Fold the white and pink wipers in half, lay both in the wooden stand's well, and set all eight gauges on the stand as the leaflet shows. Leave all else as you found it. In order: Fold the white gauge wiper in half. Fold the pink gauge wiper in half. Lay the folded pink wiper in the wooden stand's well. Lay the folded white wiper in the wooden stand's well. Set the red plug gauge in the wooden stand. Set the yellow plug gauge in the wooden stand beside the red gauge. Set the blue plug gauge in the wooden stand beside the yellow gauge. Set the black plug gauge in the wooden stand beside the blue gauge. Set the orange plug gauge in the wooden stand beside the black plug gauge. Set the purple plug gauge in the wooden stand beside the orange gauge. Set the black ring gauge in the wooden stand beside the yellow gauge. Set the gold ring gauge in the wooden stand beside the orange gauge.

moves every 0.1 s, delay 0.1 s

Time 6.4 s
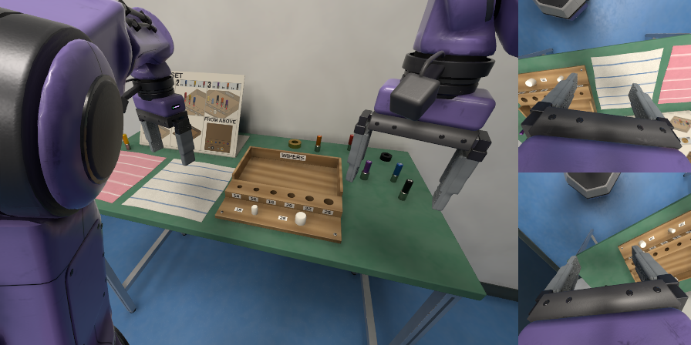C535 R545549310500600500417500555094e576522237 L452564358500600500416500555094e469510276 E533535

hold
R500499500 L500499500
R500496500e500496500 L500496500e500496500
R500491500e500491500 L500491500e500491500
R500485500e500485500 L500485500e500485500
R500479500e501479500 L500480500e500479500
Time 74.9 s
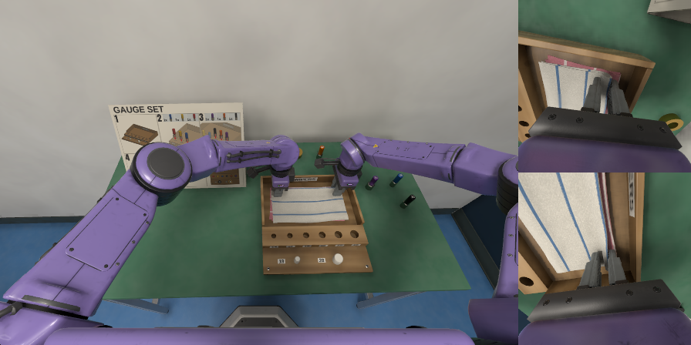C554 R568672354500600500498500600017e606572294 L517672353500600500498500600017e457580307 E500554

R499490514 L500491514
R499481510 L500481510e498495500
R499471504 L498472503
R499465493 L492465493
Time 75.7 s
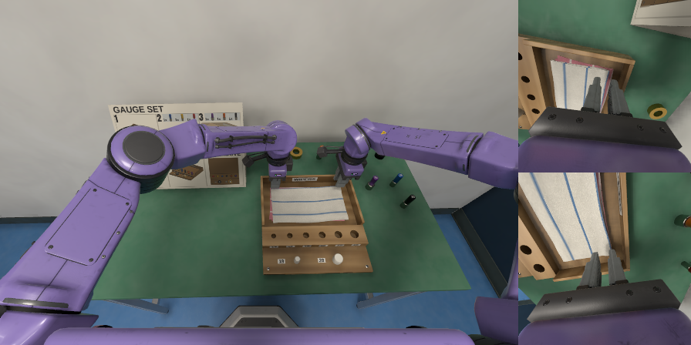C554 R568659354500600500498500600017e608565292 L512659354500600501499499600017e450570309 E500554

R493486465 L438486465
R493488465 L436488464
R494488464 L435488464e435473483
R494489464 L435489463e435477478
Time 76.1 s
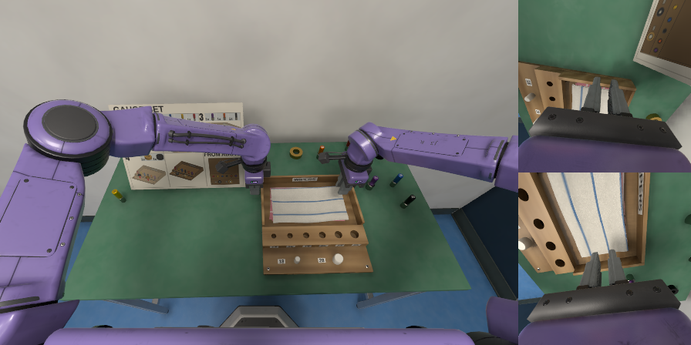C554 R566654344500600500498500600017e614561286 L495654344500600501498499600017e430558308 E500554

R493488464 L435489463e435481473
R493489464 L434489463e436484468
R493488463 L434489464e437487463
R494488464 L434489464e437490457
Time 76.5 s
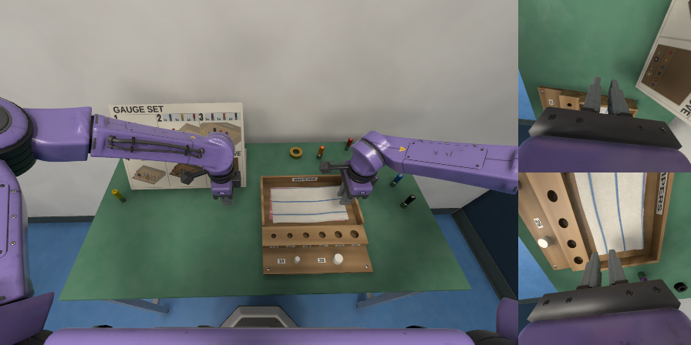C554 R564650333500600500498500600017e618559280 L475650333501600501498499600017e410552300 E500554

R494488464 L435489464e441495453
R494489465 L437489465e441501447
R494490467 L441490466
R495492473 L452492472
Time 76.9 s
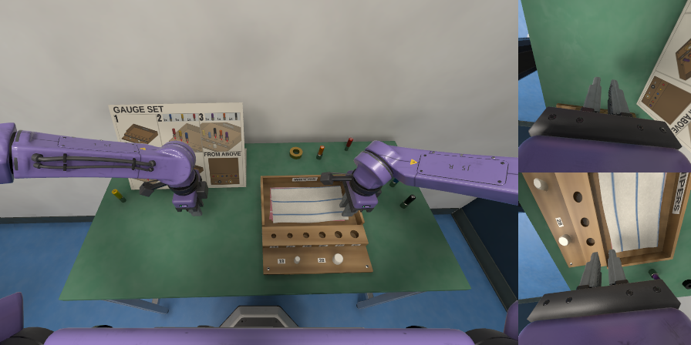C554 R562647322500600500498500600017e622559274 L454646322501600501498499600017e390549286 E500554

R496494480 L465494479
R498496488 L480497487
L490499494
hold
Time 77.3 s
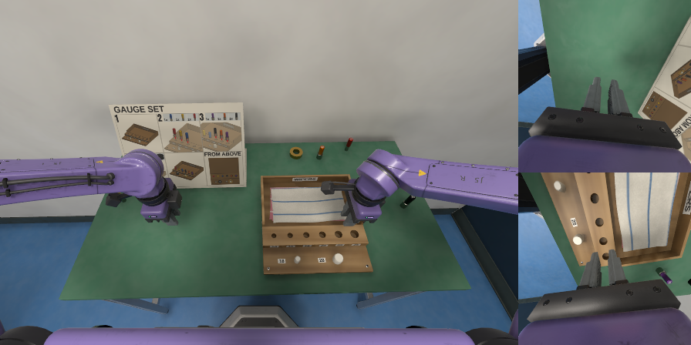C554 R561644315500600500498500600017e625559270 L442644315501600501498499600017e379552273 E500554

hold
hold
hold
hold
B500500497
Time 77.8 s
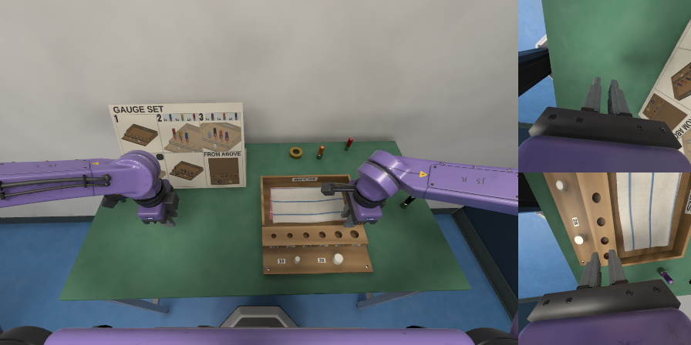C554 R561644314500600500498500600017e625559270 L440644314500600500498500600017e378552272 E500554

B500500490
B500500477
L501500500 B500500464
B500500452
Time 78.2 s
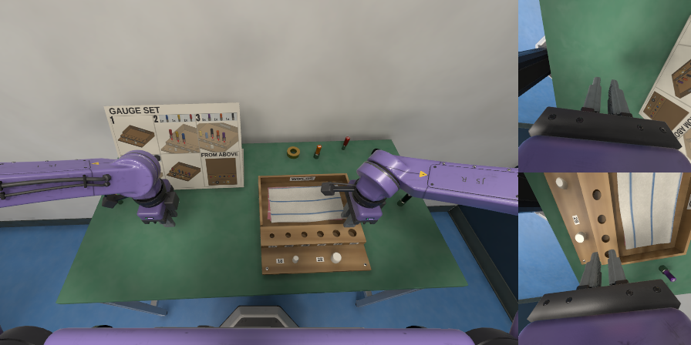C554 R561644314500600500498500600017e625559270 L441644314500600500498500600017e378552272 E500554

B500500442
R502500499 B500500433
L501500500 B500500426
R501500499 B500500421
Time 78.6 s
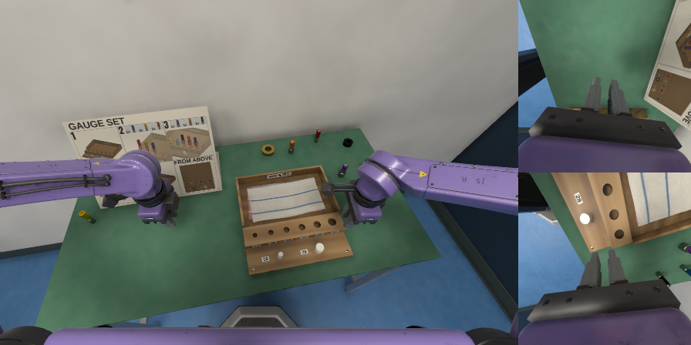C554 R561644314500600500498500600017e626559266 L441644314500600500498500600017e380552275 E500554

B500500417
L501499500 B500500415
B500500415
B500500417
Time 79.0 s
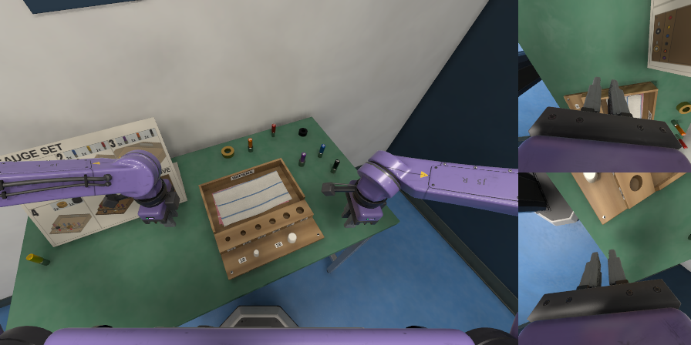C554 R561644314500600500498500600017e626559265 L441644314500600500498500600017e380552276 E500554

L500500500 B500500422
B500500428
B500500435
B500500444
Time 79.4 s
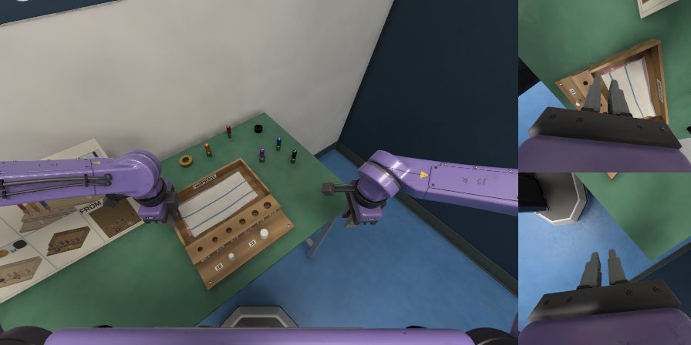C554 R561644314500600500498500600017e626559266 L441644315500600500498500600017e380552275 E500554

L499500499 B500500455
B500500467
R499500500 B500500479
B501500491
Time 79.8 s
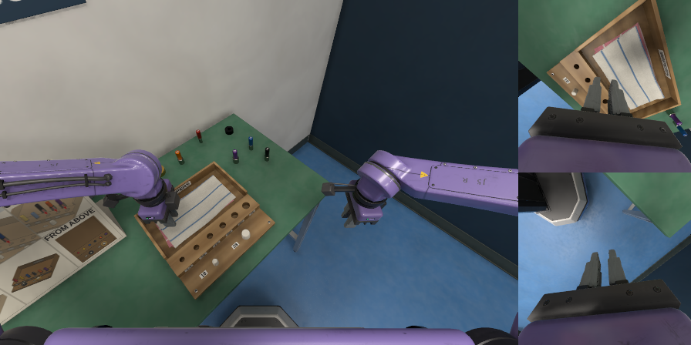C554 R561644314500600500498500600017e625559269 L441644314500600500498500600017e378552272 E500554

R498500501 L498500500 B509500499
B523500501
B539500501
B552500501
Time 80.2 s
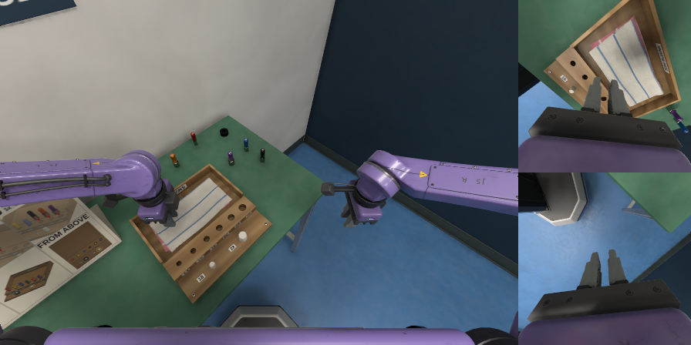C554 R561644315500600500498500600017e625559273 L441644315500600500498500600017e378552275 E500554

B560500501
B563500501
B560500501
B552500501
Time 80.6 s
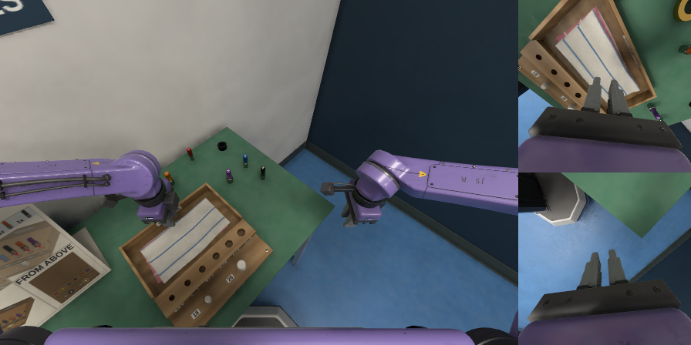C554 R560645314500600500498500600017e625559269 L440644314500600500498500600017e378552271 E500554

B540500500
B525500500
B510500502
B501500509
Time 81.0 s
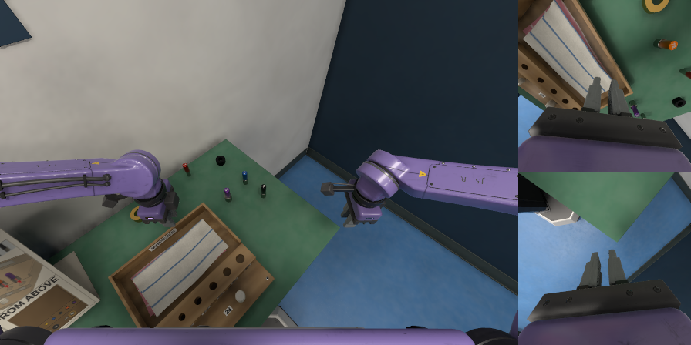C554 R560645313500600499498501600017e625558268 L440644314500600499498501600017e378552270 E500554

B498500522
L499499497 B498500536
R498500502 B499500550
L498501501500499499500 B499500560
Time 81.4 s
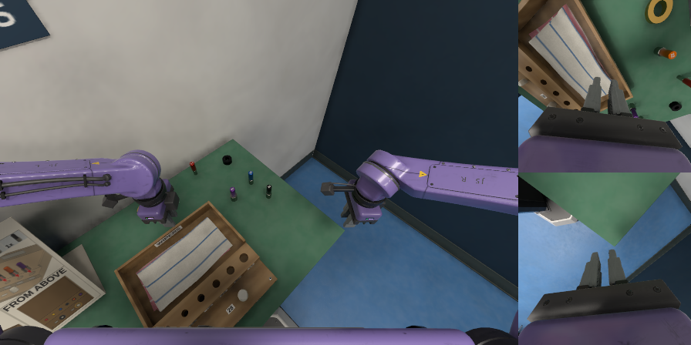C554 R560644314500600500498500600017e624559271 L440644315500600500498500600017e378552273 E500554

B499500570
B498500576
R499499499 B498500581
B498500583
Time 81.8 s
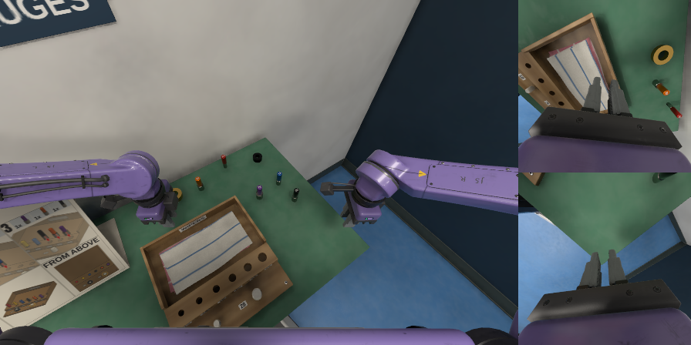C554 R560644314500600500498500600017e623558273 L440644314500600500498500600017e376552267 E500554

B498500583
B498500580
B498500574
B499500566
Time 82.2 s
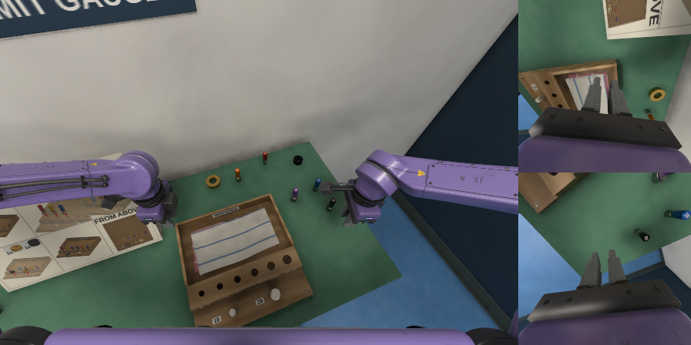C554 R560644314500600500498500600017e623558273 L440644314501600500498500600017e376553267 E500554

B499500557
B499500546
R502500500 L501500501 B499500533
R502500499 B500500519
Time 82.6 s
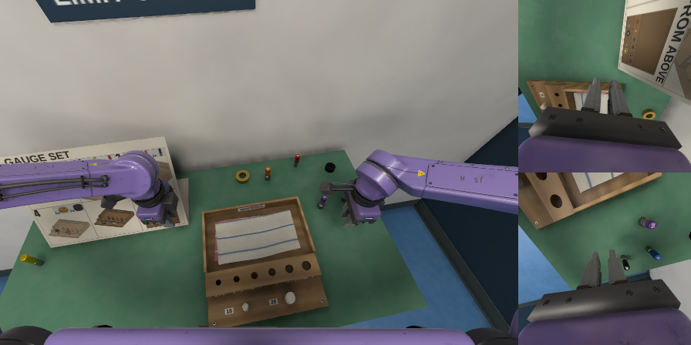C554 R560644314500600500498500600017e625558270 L440644314501600500498500600017e378553271 E500554

hold
L502500501
hold
hold
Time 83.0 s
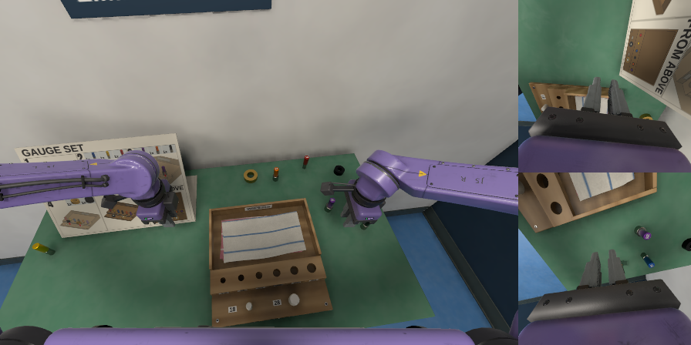C554 R560644314500600500498500600017e625559270 L440644314501600500498500600017e378552271 E500554

hold
hold
R498501506500502500518 L493500502500500500518
R497503514500505501500 L485500505
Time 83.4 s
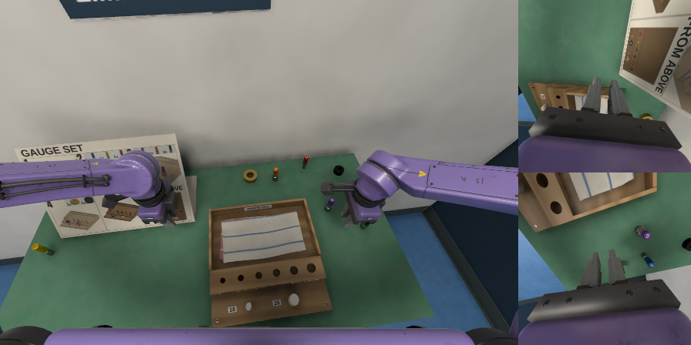C554 R560644314500600500498500600017e625559270 L441644315501600500498500600017e378552272 E500554

R493506528500511502500 L471500509
R490508540500516503500 L462500512
R487509551501520504500 L461500512
R486510557501522504500 L467500511500500501500
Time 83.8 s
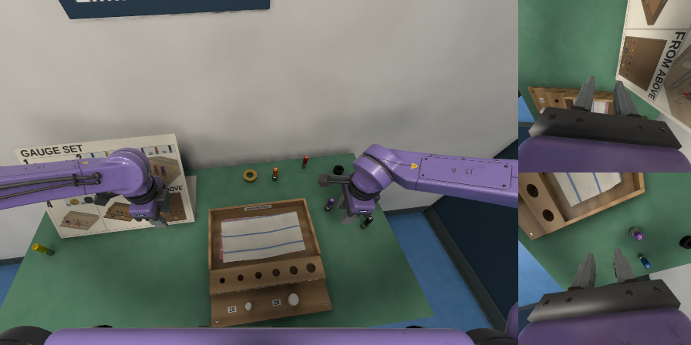C554 R559646321499600500507500600035e621558275 L434644317501600500498500600035e375555267 E500554

R486511560502523504500 L480500507
R486512561502523505500 L490500504
R486512562502523505500 L497500501
R486512562503523505500
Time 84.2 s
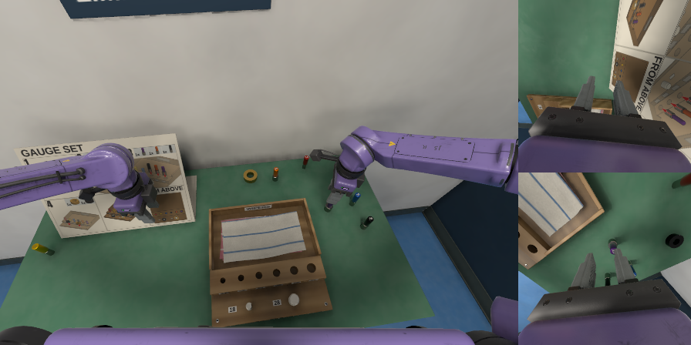C554 R555649338495600501530500595035e614560285 L426644319500600500498500600035e372557263 E500554

R485511562503523504500
R485511562503523504500
R485511562503524504500
R486511562504524504500
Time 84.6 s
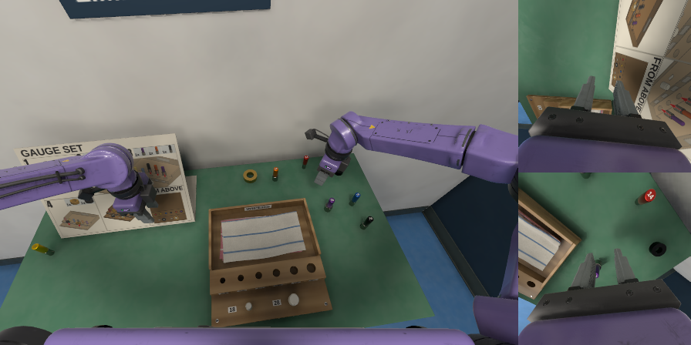C554 R550653357491600505552501585035e604565295 L425644319500600500498500600035e372557263 E500554

R487511560504523503500
R488510557504521503500
R490508546504517502500
R492506535503513502500
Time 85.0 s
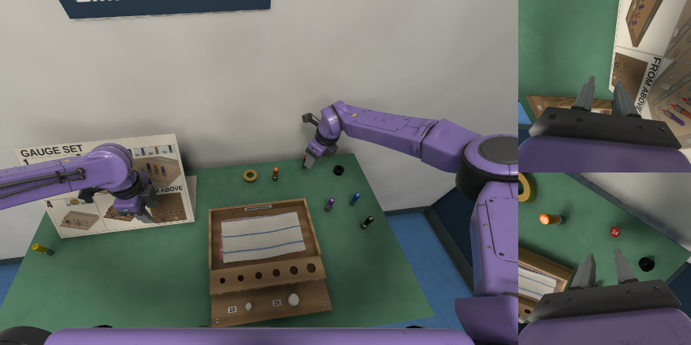C554 R546656376489599510572501570035e591571303 L425644319500600500498500600035e372557263 E500554

R496503520502508501500
R499502510
R500501501499500500500
hold
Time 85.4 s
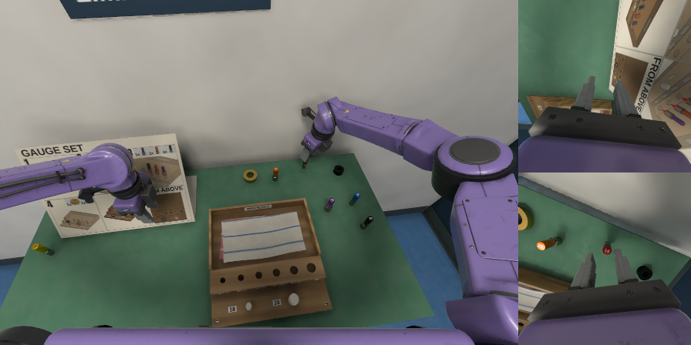C554 R545657383489598513577500563035e586574305 L426644320500600500498500600035e372557263 E500554

hold
R500499500
hold
hold
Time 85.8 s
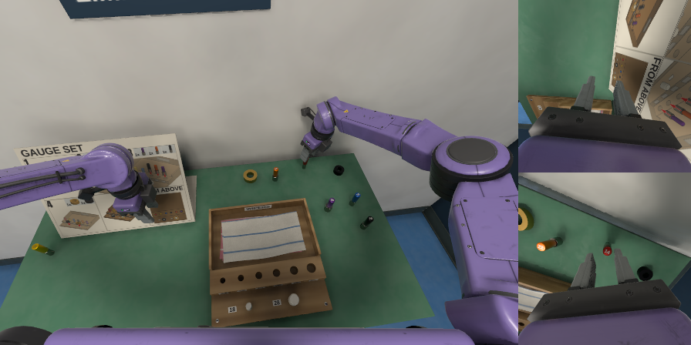C554 R544658383489599513577501563035e585575305 L426644319500600500498500600035e372557263 E500554

R500500501502498501500
R500500502505496503500
R499500504508493507500
R498500505511491510500
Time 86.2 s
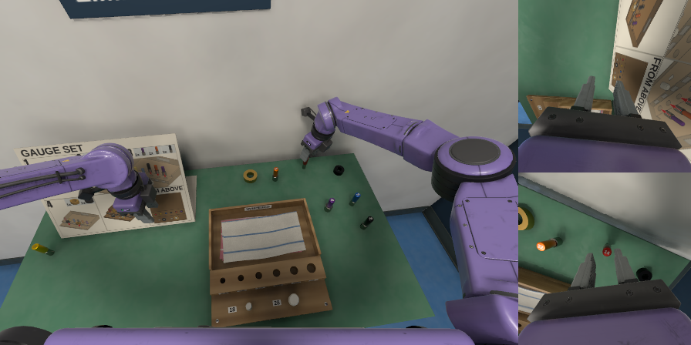C554 R544658383487598515576500565035e586575305 L426644319500600500498500600035e372557263 E500554

R498500506512489512500
R498500506512490512500
R499500505509491510500
R499499504507494507500
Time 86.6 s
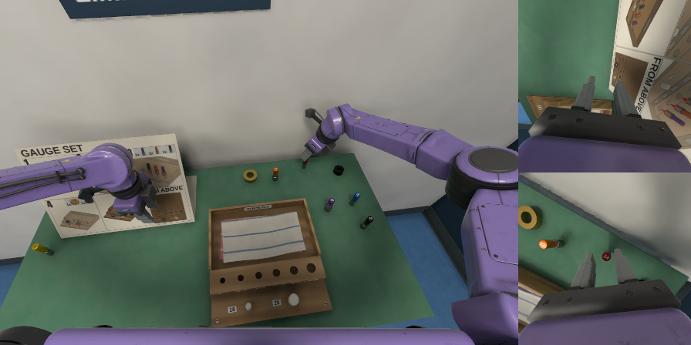C554 R544658385474593525568500573035e593577302 L425644319500600500498500600035e372557263 E500554

hold
hold
hold
hold
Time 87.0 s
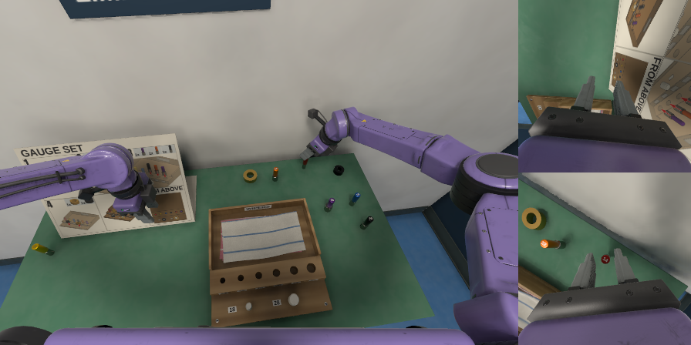C554 R544657386469591528565500576035e596579300 L426644319500600500498500600035e372557263 E500554

R500503499500500501500
R500508499
R500514500
R500520500
R500523501
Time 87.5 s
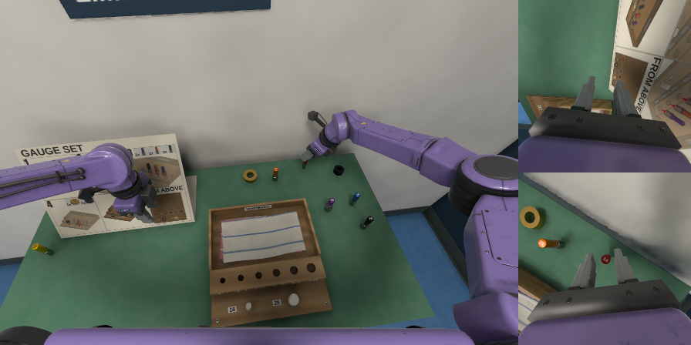C554 R543660386468591527565500576035e596580300 L425644319500600500498500600035e372557263 E500554

R500524500
R500520500
R499514500
R500508500
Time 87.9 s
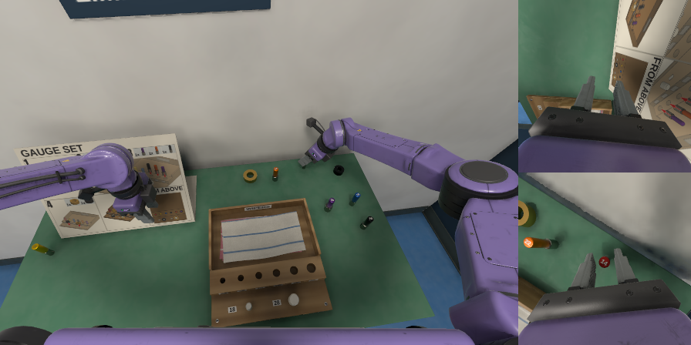C554 R543667386468591527565500576035e594584300 L426644319500600500498500600035e372557263 E500554

hold
hold
hold
hold
R500500500500500500464
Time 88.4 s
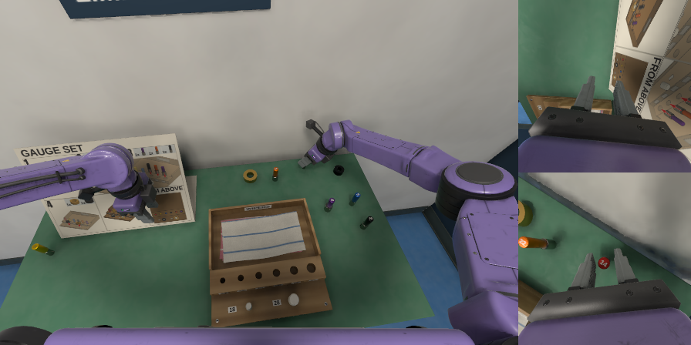C554 R543668386468591528565500576035e593585301 L426644319500600500498500600035e372557263 E500554

hold
hold
hold
R500497499
R499492498
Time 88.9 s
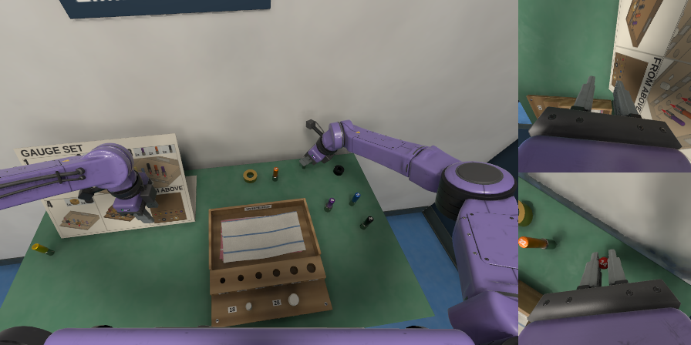C554 R543668386468591528565500576017e593585301 L426644319500600500498500600035e372557263 E500554

R496483493
R492472487
R487462480
R482456474
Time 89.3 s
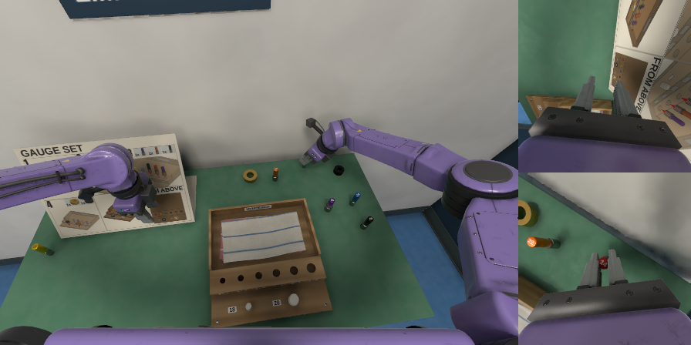C554 R543665384468591528565500576017e596582300 L425644319500600500498500600035e372557262 E500554

R479456468499499500500
R476460463499498500500
R472470456499497500500
R466482449499495500500
